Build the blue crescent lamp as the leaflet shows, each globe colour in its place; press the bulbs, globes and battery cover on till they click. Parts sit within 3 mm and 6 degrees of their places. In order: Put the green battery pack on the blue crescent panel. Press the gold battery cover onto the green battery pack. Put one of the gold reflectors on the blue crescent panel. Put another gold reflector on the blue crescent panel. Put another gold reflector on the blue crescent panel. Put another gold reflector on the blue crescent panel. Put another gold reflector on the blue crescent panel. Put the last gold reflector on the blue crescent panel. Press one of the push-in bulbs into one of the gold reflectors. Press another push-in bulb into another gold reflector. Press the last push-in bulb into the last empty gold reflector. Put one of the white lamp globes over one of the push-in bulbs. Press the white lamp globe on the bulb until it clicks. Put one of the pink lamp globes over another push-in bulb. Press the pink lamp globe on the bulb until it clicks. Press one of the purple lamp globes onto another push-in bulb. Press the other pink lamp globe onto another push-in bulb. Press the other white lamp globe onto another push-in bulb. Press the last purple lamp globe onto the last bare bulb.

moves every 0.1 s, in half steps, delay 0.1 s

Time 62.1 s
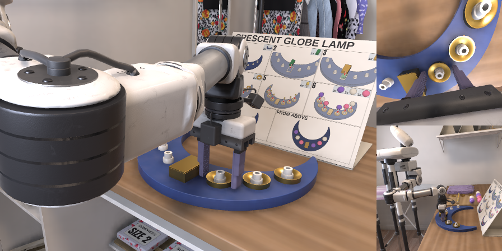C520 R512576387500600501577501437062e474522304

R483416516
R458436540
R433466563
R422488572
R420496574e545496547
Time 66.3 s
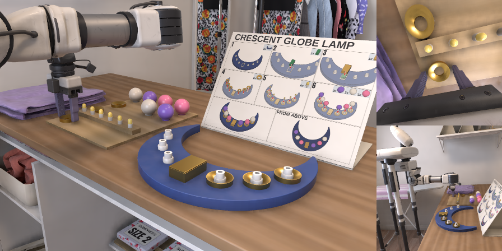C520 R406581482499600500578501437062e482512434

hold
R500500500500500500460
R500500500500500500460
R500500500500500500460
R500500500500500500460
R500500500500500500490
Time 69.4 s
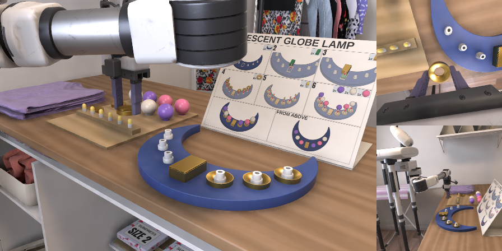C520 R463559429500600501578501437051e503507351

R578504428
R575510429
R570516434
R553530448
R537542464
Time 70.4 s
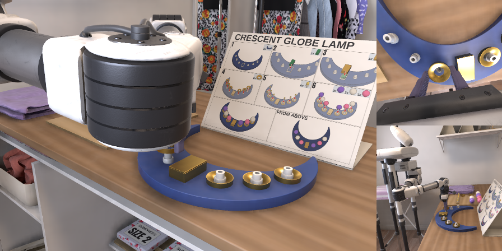C520 R486571408500600501578500437051e487518317

hold
hold
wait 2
R500510500
R500518500
R499522498
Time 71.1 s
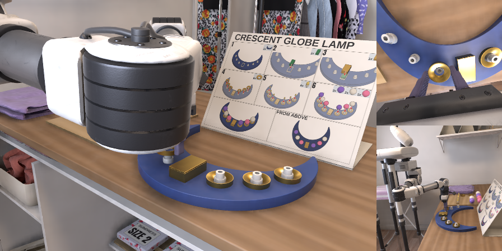C520 R486572408500600501578500437051e487519317

R501522498
R500520500
R499516502
R500510500
hold
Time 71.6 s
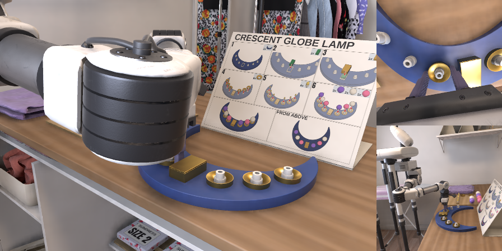C520 R486578408500600501577500437051e486522317

hold
R500500500
hold
hold
hold
R500500500500500500511
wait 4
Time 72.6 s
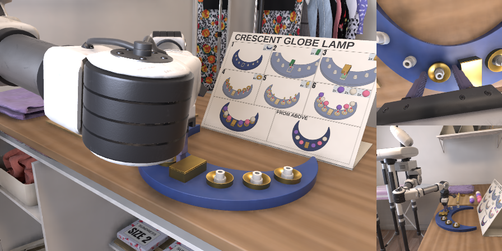C520 R486578408500600501577500437062e486522317

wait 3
R500478500
R496456505
R481450530
R461458560
R449474580
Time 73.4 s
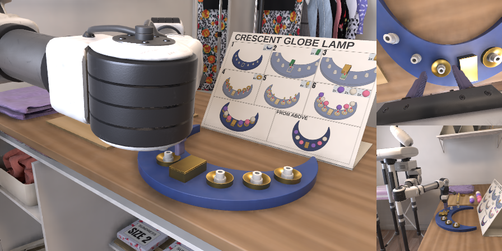C520 R484571410500600501577501437062e489518320

R443488586
R440496590
R440498590
R440500590e533504623
R441500588
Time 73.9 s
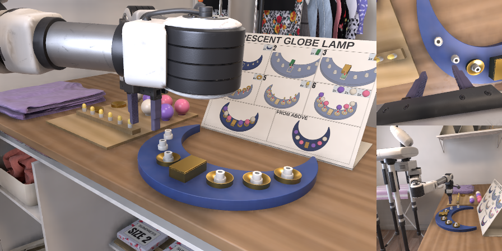C520 R469567432500600500578500437062e503514349

R441502588
R441502588
R440500590
R440500590
R441500588
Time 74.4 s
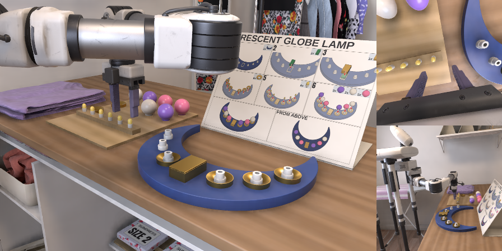C520 R453567456500600500577500437062e505514382

R441500588
R441500588
R441500588e458506601
R443500588
R443502588
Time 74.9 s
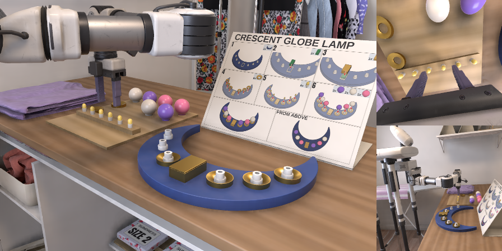C520 R437567479499600500578501437062e497513412

R444506584
R448512577
R457522565
R467532551
R481538530
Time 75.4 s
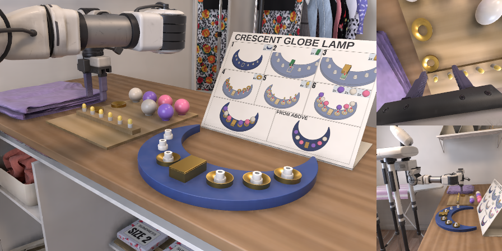C520 R422570500499600499578501437062e483514433

R494536513
R501526504
R500516500
R500508500
hold
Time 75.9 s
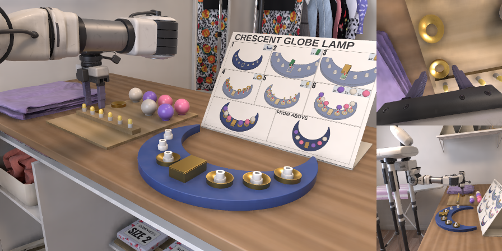C520 R420578505499600500577501437062e479517436

hold
hold
hold
R500508500
R501518498
R501518498
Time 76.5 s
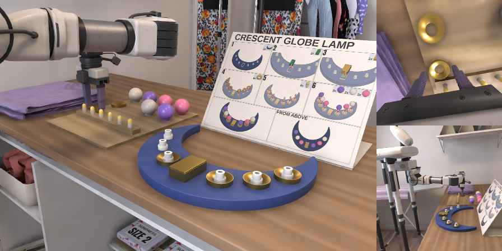C520 R420579505499600500577501437062e479518436

R500512500
R500508500
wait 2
R500500500500500500460
R500500500500500500460
R500500500500500500460
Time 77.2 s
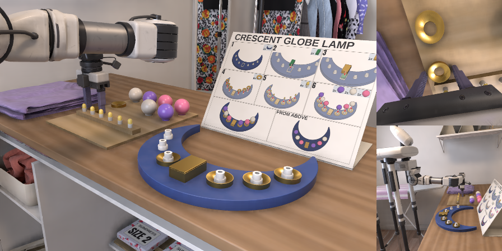C520 R420582504499600500577501437062e479519436

hold
R500500500500500500460
R500500500500500500490
R500500500500500500490
R500500500500500500490
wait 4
R500476500
R503448497
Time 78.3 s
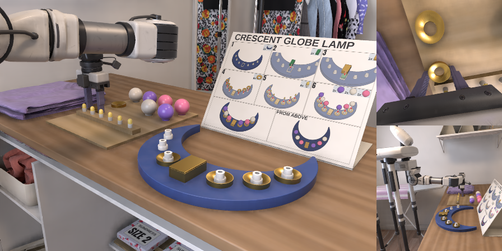C520 R420582504499600500577501437051e479519436

R512422485
R522412471
R536424450
R552446431
R561470419e556496422
